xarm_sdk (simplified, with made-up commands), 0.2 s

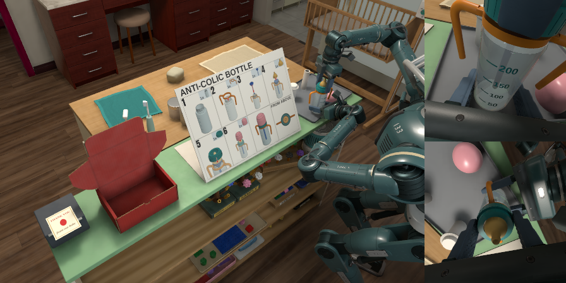R 431 -163 134, 0 0 -100, -80 60 0, 54. L 435 -166 28, 83 -41 -39, -44 -90 1, 52. Base. Camera 210 1079 928, 38 -62 -69, -85 -53 0
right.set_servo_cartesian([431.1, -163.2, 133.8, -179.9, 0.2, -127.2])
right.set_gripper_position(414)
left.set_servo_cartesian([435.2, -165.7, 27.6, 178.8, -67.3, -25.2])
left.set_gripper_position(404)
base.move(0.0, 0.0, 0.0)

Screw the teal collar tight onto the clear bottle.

right.set_servo_cartesian([430.4, -162.4, 133.8, -179.9, 0.7, -153.2])
right.set_gripper_position(398)
left.set_servo_cartesian([434.7, -165.9, 27.5, 179.0, -67.4, -25.4])
left.set_gripper_position(328)
base.move(0.0, 0.2, 0.0)
